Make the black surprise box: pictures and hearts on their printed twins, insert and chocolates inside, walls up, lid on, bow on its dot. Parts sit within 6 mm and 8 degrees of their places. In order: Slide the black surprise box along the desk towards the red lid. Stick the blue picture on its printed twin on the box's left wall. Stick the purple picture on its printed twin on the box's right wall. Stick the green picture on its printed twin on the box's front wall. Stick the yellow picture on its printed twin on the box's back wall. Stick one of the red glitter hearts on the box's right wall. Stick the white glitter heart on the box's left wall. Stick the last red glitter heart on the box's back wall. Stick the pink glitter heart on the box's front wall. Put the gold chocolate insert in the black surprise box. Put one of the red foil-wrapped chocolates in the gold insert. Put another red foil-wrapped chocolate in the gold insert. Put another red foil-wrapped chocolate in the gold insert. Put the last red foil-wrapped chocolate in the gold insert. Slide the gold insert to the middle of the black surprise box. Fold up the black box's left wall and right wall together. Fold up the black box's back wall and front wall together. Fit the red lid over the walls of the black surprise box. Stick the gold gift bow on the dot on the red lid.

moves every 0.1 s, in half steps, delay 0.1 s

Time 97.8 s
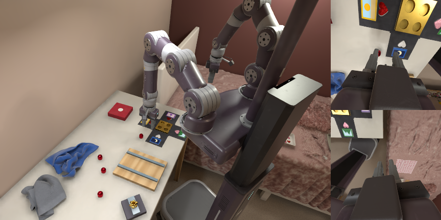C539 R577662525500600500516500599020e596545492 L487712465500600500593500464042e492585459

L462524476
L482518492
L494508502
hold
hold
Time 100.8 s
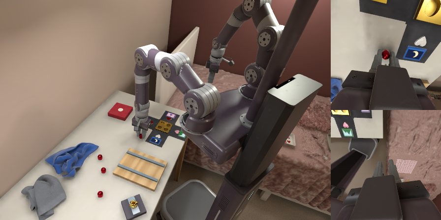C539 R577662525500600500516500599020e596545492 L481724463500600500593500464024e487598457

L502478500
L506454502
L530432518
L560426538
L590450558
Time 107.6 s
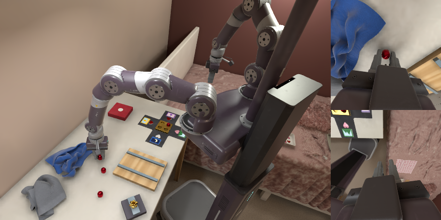C539 R577662525500600500516500599020e596545492 L433724420500600500599500515023e462604416

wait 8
L502496500
hold
hold
L504476500
L506454502
L526432522502504502500
L552426546500510500500
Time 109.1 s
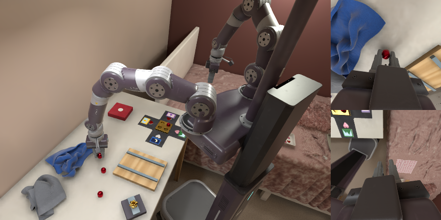C539 R577662525500600500516500599020e596545492 L435716422500600500599500514023e463596417

L580446572500514500500
L598478590500518500500
L608496598500520498500
L608500598500522498500
L610498598502522498500
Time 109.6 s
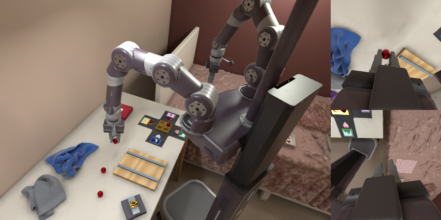C539 R577662525500600500516500599020e596545492 L456710442500600499600500500023e474585437

L610498598502520498500
L610498596500520500500
L608500598500520500500
L608500598500520500500
L610500598502520500500
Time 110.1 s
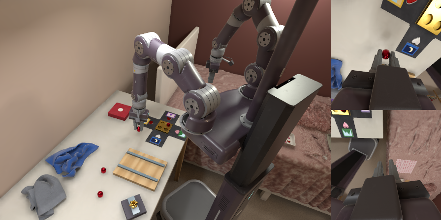C539 R577662525500600500516500599020e596545492 L483710467500600499598500482023e495584459

L610500598502522500500
L608502594502520498500
L590514580502516498500
L568528560502512498500
L538530534500508498500
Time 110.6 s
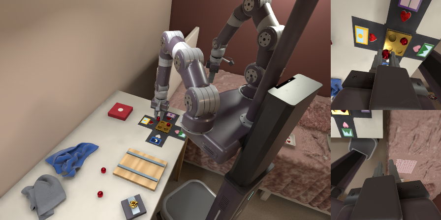C539 R578662525500600500516500599020e596545492 L508712490499600500594501466023e516589473

L516524512
L504514502
L502504498502500500500
L500498500
hold
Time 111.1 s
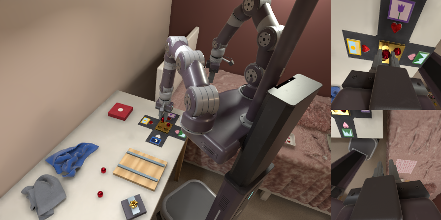C539 R577662525500600500516500599020e596545492 L511716493500600500593500464023e518592474

hold
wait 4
L498500496
hold
hold
hold
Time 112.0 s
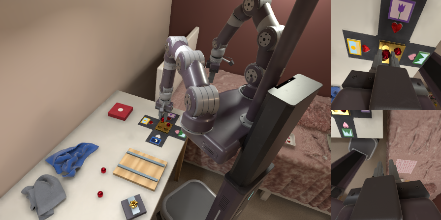C539 R578662525500600500516500599020e596545492 L511716493500600500593500464023e517592474

L498510498
L496524498
L498532498
L500532498
L500524498
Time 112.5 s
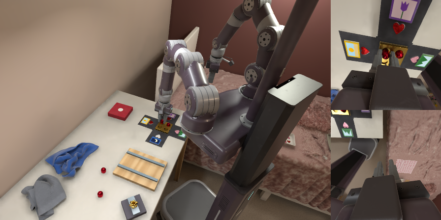C539 R578662525500600500516500599020e596545492 L511722493500600499593500464023e517598475

L500512498502500500507
hold
hold
hold
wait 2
L500480496
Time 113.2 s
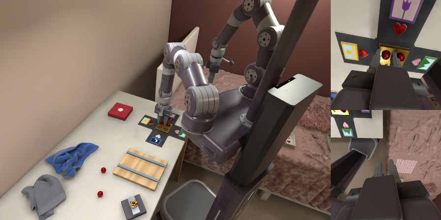C539 R578662525500600500516500599020e596545492 L511724493500600500593500464030e517600475

L496458492
L480436472500496500500
L460428446500492500500
L440448420500486500500
L426476400498484500512
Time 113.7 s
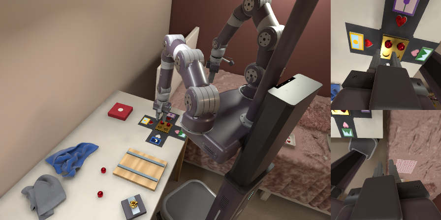C539 R578662525500600500516500599020e596545492 L505711486500600501595501467030e510585469

L418494390498482500500
L418500388498482500500
Re500500502 L418500390500482500500e420500412
L418498390500482500500
L416496392500482500500
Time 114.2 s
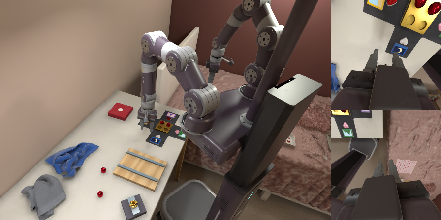C539 R577662525500600500516500599020e596545492 L485710457500600501598500483042e488584450

L416498392498482500500
L414498394498482500500
L412498394498482500500
L412498392498482500500
L412498392500482502500
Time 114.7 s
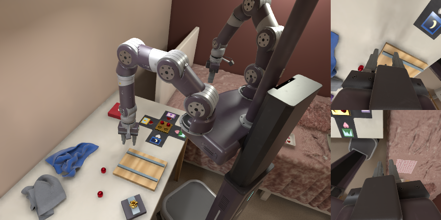C539 R577662525500600500516500599020e596545492 L464710429500600500600500498042e470584424

L412498392500482502500
L414500396500482500500
L428510412500484500500
L452524434498488502500
L474526462498494502500
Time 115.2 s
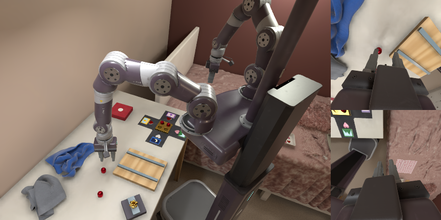C539 R577662525500600500516500599020e596545492 L444712405501600501599499513042e463589403

L490520484
L500510496
hold
L502498500
hold
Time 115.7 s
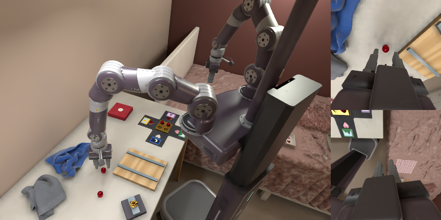C539 R577662525500600500516500599020e596545492 L442716401500600500599500515042e463592402

hold
hold
hold
L502498502
hold
hold
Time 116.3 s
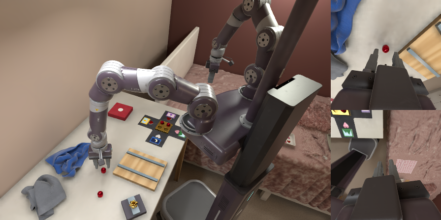C539 R577662525500600500516500599020e596545492 L442716402500600500599500515042e462592402

hold
L502508500500500500497
L502522500500500500496
L502534500
L502536500500500500497
L502526500
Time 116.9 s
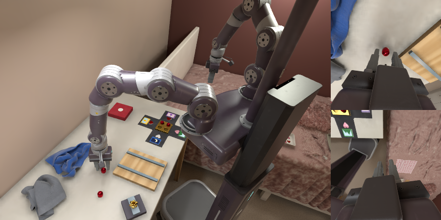C539 R577662525500600500516500599020e596545492 L442723402501600500599499515035e461598402

L502512500500500502497
hold
L504498500500500500497
hold
L502498500500500500497
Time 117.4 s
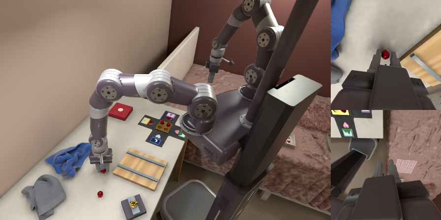C539 R577662525500600500516500599020e596545492 L442724402500600500599500515029e461600402

hold
L502498498500500502497
hold
hold
L502476500
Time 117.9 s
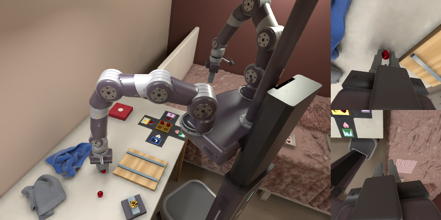C539 R577662525500600500516500599020e596545492 L442724402500600500599500515024e461600402

L506452504
L524430526500504500500
L550426552500510498500
L578450578500516498500
L596480596500518500500
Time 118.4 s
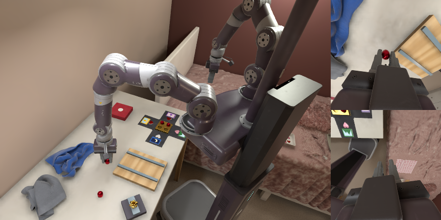C539 R577662525500600500516500599020e596545492 L453710414500600500600500507024e466585410

L604496604500520500500
Re500500498 L606498604500520498500e532494614
L606500602500520498500
L604500604502522500500
L606500604502522500500
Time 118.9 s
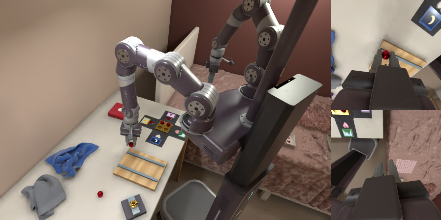C539 R577662525500600500516500599020e596546492 L476710438499600499600501491024e476583439

L606498604502520498500
L604498604502520498500
L604500604502520498500
L604500604502522498500
L600502600502520498500
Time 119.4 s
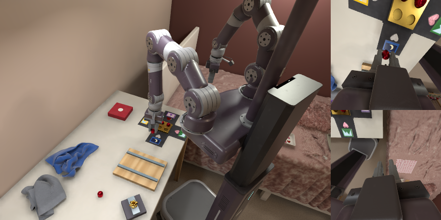C539 R577662525500600500516500599020e596545492 L503710466499600499596500473024e504583466

L584516584502516498500
L564528562502512498500
L536530534502508500500
L514526512
L502516500
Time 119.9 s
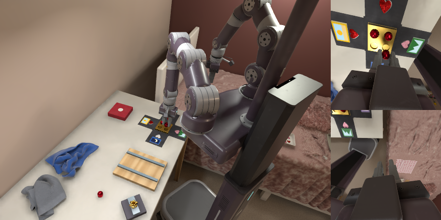C539 R578662525500600500516500599020e596545492 L517716480500600500593500464024e519589474

hold
hold
hold
hold
hold
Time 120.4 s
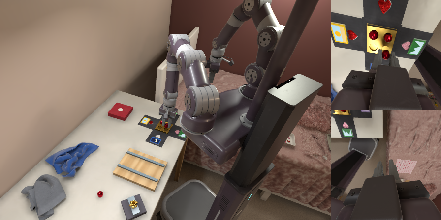C539 R578662525500600500516500599020e596545492 L517716480500600500593500464024e519590474

hold
hold
hold
L498498496
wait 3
L500512498
L500524498
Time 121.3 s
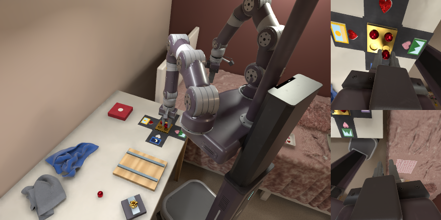C539 R578662525500600500516500599020e596545492 L517716480500600500593500464024e519590474

L500532498
L500530498
L500522498500500500500
L500510498500500500506
hold
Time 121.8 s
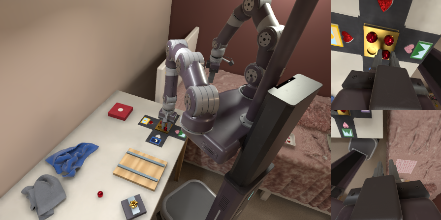C539 R578662525500600500516500599020e596545492 L517723480500600500593500464024e518597476

L500500498
hold
hold
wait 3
L500480498
L496458496
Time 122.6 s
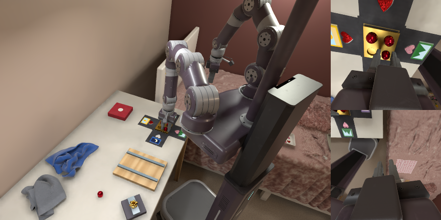C539 R578662525500600500516500599020e596545492 L517723479500600500593500464030e518596475

L480430482500496500500
L460418462500492500500
L432438438500488500500
L412472418500484500500
L400492406498480500500
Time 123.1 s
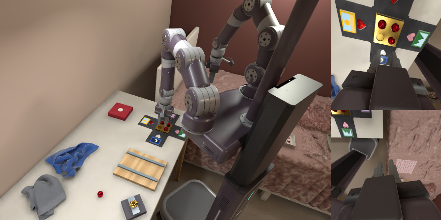C539 R578662525500600500516500599020e596546492 L506708471500600501595500470030e505581465

L398494406498478500500
L398494406500480500500
L400496404500480502500
L400496406498480502500
L400494408498480502500
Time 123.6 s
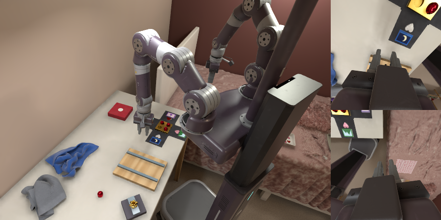C539 R577662525500600500516500599020e596545492 L480707446500600501599500487030e480580442

L400494408498480500500
L400496408500480500500
L398496408500480502500
L400494406500480502500
L408494412500482502500
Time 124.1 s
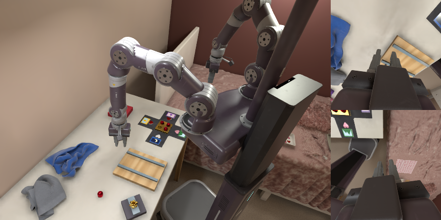C539 R577662525500600500516500599020e596545492 L454706423500600500600499505030e468581417

L418494424498484502500
L442496444498488502500
L462498464498492502500
L482498482
hold
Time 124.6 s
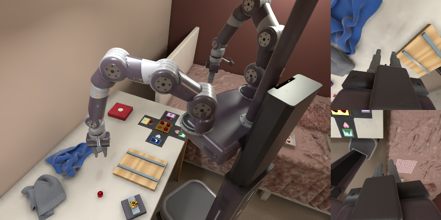C539 R577662525500600500516500599020e596546492 L438705408500600500599500515030e465584407

hold
hold
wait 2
L504498500
hold
L504498502
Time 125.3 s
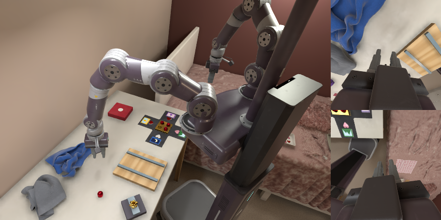C539 R577662525500600500516500599020e596545492 L438705408500600500599500516030e465584407

hold
hold
B500500501
B500500510
B500500527
L502498498 B500499545
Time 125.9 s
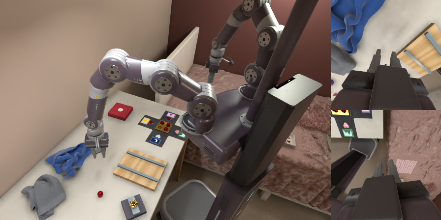C539 R575662525500600500514500599020e594545492 L438705406500600500598500517030e466584403

B500499558
B501499562
B501499559
B500499548
B500500531
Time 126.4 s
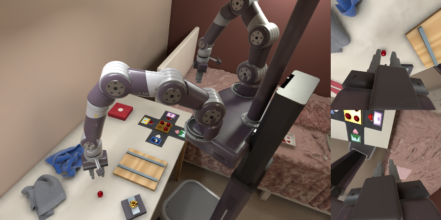C539 R555662521500600500494500600020e579546493 L444705376500600500593500537030e472584379

B500500513
hold
hold
hold
hold
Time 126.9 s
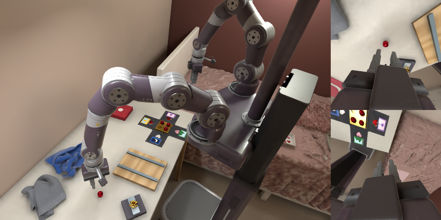C539 R551662520500600500491500600020e577546493 L446705371500600500592500540030e473584377

hold
R520498512500508500500 L502512500500500500512
R540498526500518500500 L502528500
R560498540500528500500 L504540500
R570498544500532500500 L502542498
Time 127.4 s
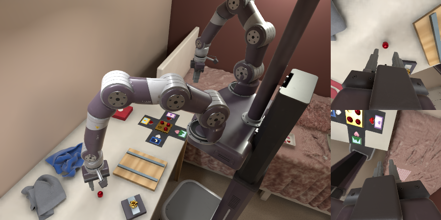C539 R558661524500600500502500600020e581545495 L446710371500600500592500540042e471589377

R558498536500526500500 L502534500
R538498522500516498500 L502520500
L502508500
hold
R504498500
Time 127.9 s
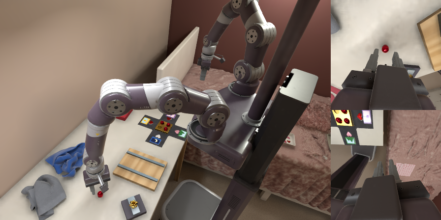C539 R566661529500600500515500599020e585545497 L446716371500600500592500540042e470594376

hold
hold
R502500500
hold
hold
L500510500500500500497
